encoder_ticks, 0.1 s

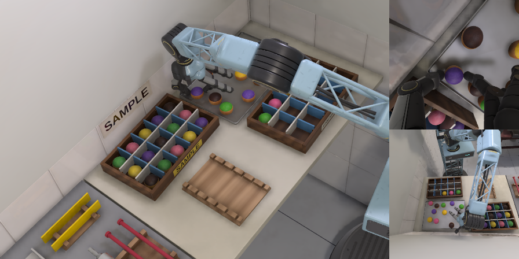R joints -21 56 -42 74 28 61 130, 875 -69 34, 0 -16 -99, -87 -49 8, 43, tips 0 -34 176, 30 124 157, 0 32 178, -30 121 160. Torso joints 438. Base. Camera 39 1065 1508, 39 -51 -77, -87 -48 -13
1809,2686,1573,2888,2368,2738,3530,43,0,-34,176,30,124,157,0,32,178,-30,121,160,438,0,0,2048

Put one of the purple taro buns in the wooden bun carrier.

1808,2686,1573,2889,2368,2738,3530,27,0,-31,175,30,120,161,0,27,177,-30,121,159,438,0,0,2048
